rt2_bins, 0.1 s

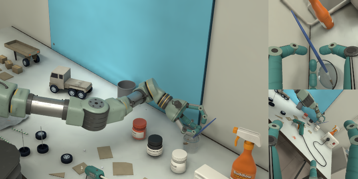R 438 -124 959, 13 99 -7, 98 -12 16, 142, tips 0 -82 147, 71 41 147, -71 41 147. L 727 527 871, 90 -18 -40, -27 -95 -17, 30, tips 0 23 133, 20 -12 133, -20 -12 133. Camera 870 -841 1802, -25 83 -50, 95 30 3

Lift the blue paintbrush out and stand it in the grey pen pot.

0 128 128 128 128 128 128 0 128 128 128 128 128 128 128 128 128 129 127 128 131 132 129 201 128 128 128 128 128 128 128 128 128
